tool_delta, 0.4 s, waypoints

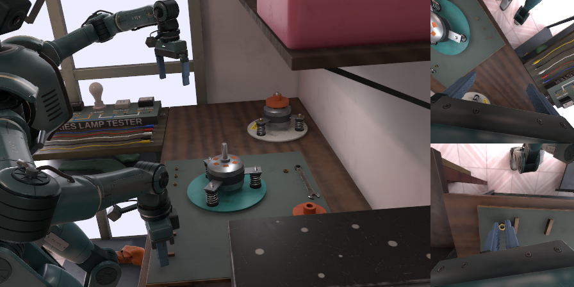R -157 620 710, 1 100 0, -31 0 95, 13. L -156 372 1264, 0 100 0, -69 0 73, 110. Base. Camera 1455, -3 44 90, 100 6 0

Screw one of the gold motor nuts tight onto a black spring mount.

R395610440499500444495 L500500500 B500500500
